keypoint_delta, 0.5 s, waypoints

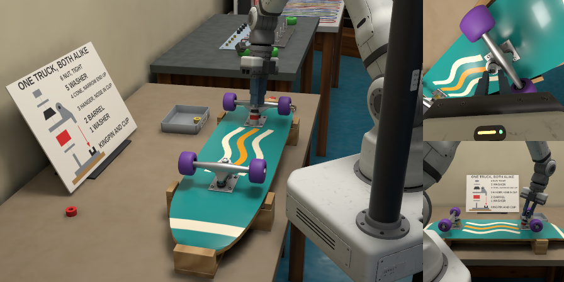R 115 525 1375, -8 97 -24, 73 22 65, 18. Base. Camera 1489, -1 43 90, 100 3 0

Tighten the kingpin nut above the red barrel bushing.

R497506499508504507495499494 B500500500
